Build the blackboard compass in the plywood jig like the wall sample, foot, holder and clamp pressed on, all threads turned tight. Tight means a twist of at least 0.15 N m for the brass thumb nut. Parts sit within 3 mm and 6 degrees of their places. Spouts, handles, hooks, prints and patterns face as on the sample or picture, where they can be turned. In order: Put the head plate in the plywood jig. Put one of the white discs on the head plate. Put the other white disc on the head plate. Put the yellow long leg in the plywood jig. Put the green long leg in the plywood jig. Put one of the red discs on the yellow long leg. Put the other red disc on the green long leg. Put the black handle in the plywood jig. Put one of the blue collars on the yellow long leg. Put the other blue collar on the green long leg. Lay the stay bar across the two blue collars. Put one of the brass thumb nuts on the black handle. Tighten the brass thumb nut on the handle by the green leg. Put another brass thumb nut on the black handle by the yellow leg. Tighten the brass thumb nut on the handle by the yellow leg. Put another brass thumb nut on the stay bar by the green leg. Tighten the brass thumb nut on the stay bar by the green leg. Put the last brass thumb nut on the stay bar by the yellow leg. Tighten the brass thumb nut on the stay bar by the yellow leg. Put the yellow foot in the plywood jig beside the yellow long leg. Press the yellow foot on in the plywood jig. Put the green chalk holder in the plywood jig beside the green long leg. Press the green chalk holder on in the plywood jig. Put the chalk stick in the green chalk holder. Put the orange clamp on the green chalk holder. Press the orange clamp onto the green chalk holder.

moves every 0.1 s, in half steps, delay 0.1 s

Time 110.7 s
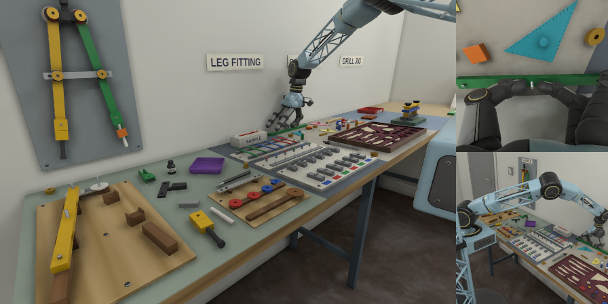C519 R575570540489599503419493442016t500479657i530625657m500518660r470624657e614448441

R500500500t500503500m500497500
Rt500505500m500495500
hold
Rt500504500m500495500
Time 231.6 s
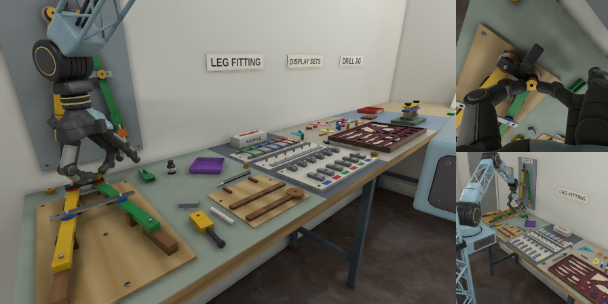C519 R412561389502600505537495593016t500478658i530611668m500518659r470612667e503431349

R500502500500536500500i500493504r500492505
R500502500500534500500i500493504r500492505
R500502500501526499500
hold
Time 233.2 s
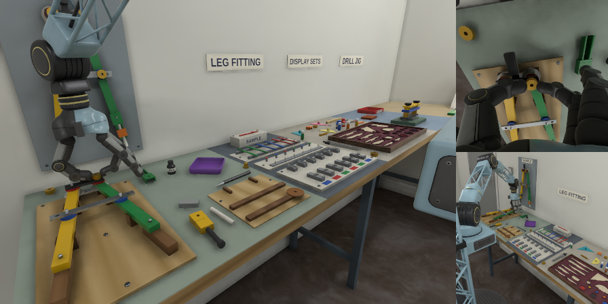C519 R412561388505600503590495544016t500479658i530599675m500518659r470599675e499435342

Rt500515491i500499500m500476486
Rt500505497m500491496
Rt500499500i500501500m500499500
Ri500501500m500501500
Rt500499500
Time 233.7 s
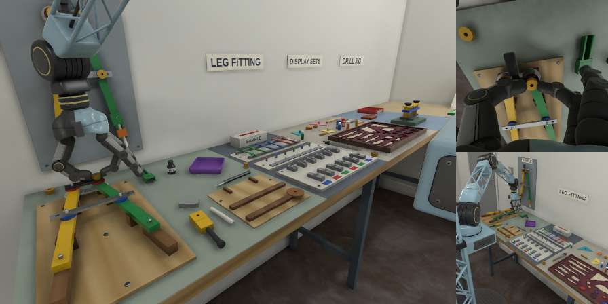C519 R412561388504600503590495543019t500478658i530599675m500520660r470599675e499435342

Rt500499500
Rt500497500m500502500
Rt500494500i500508495m500505500r500508495
Rt500494500i500514491m500505500r500514491
Rt500497500i500519487r500519487
Rt500500501i500515489m500501500r500515489
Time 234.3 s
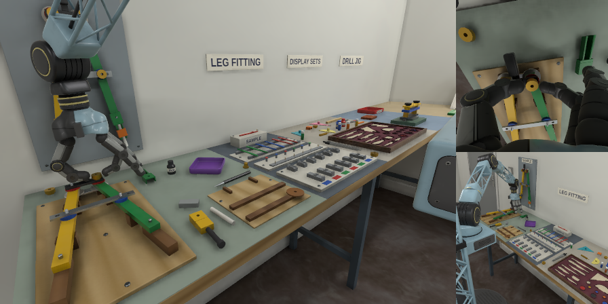C519 R412561388505600503590495543028t500473657i530606671m500524660r470606671e499435342

R500498500500498500500t500501500i500511491r500511491
R500498500500496500500t500501500i500507495
R500498500500490500500r500504497
R501498501500482500500i500502498
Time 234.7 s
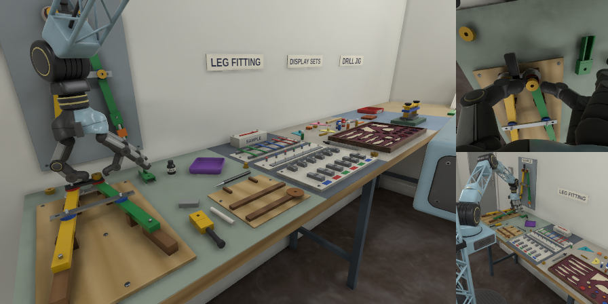C519 R412561388505600503589495545029t500473658i530622659m500525660r470622659e499435342

R501494501500454500500r500501499
R503490500500426500500
R500492500500408500500
R501498501500406500500r500504497
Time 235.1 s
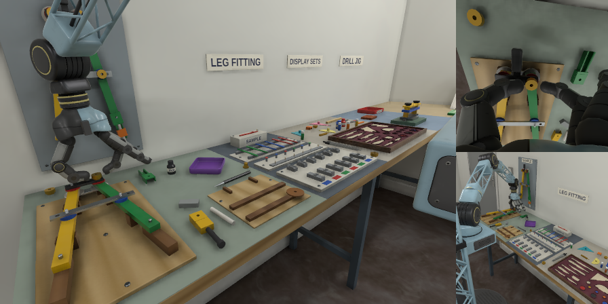C519 R412560389504600504572495570029t500473657i530624657m500525660r470622659e501433344

R501506501500406500500r500503497
R503508500500412500500
R500506500500444500500r500501499
R500502500500478500500
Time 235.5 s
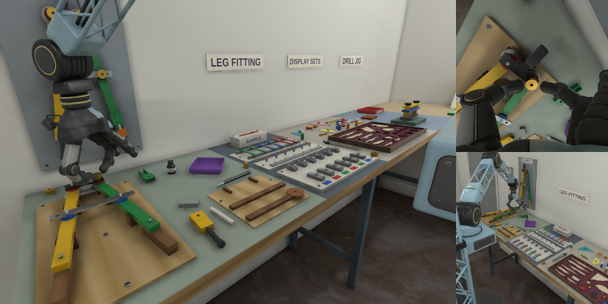C519 R412561389501600506507494600029t500473658i530624657m500525660r470624657e504431351

hold
hold
Rt500501500m500499500
R499500501t500505500m500495500
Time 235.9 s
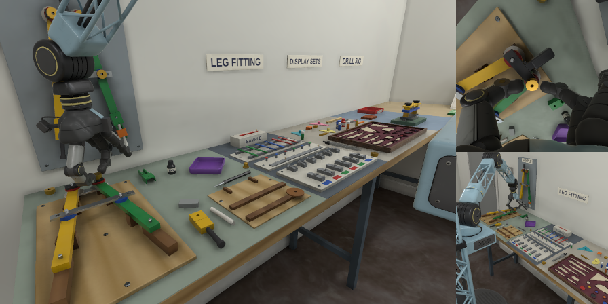C519 R412561389500600506503494600029t500473657i530624657m500525660r470625657e504430351

hold
R500500500m500495500
Rt500503500m500495500
R500500500500504500500t500498500m500499500
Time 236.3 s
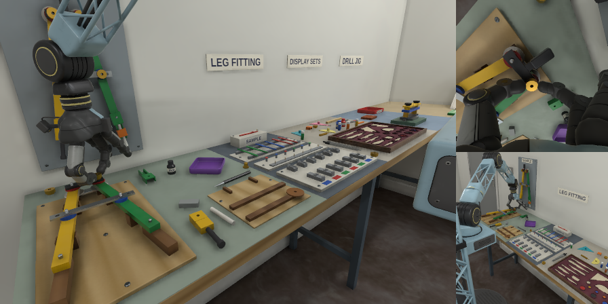C519 R412561389500600506504494600020t500477658i530624657m500520660r470625657e504431352

R500500500500516500500t500505497i500498502m500489495r500497503
R500500500500530500500t500513492i500495504m500478486r500493506
R499500499500538500500t500519489i500492506m500471480r500493506
R499500499500538500500i500492506m500473482r500492506
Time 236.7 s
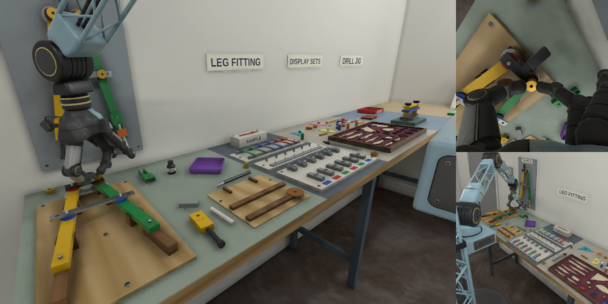C519 R412561389501600505518494598016t500478657i530621660m500517658r470620661e503431350

R500500500500540500500t500519489i500492506m500471481r500492506
R500498500500538500500i500492505m500470481r500492506
R500498500500524500500i500492505r500492505
R500500500i500492505r500492505
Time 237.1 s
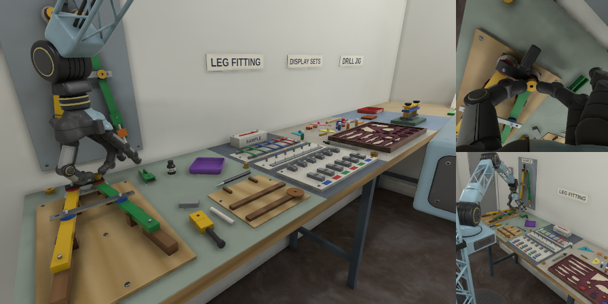C519 R412561389503600505542494590015t500479657i530611667m500518659r470611668e502432347

Ri500494504r500492505
R500500500499502501500i500494504r500492504
Ri500494504
Ri500493504r500496502
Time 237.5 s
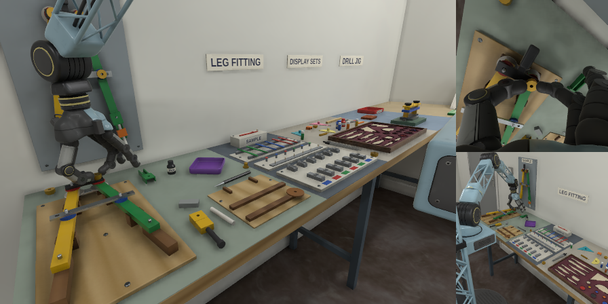C519 R412561389502600505543494590015t500479657i530603672m500517659r470601674e502432347

R499500499500504500500i500493504r500495502
R499500499500516500500
R500500500499528499500
R500500500497536500500
